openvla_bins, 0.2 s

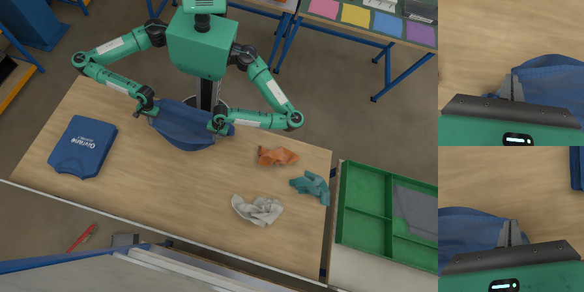R -391 -137 1272, -13 56 82, -96 -29 4, 3. L -21 -38 1262, -13 57 81, -96 -28 4, 3. Base. Camera 2123, 8 -37 -93

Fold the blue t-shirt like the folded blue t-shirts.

132 110 108 121 126 129 13 132 112 108 121 125 128 12 128 128 128
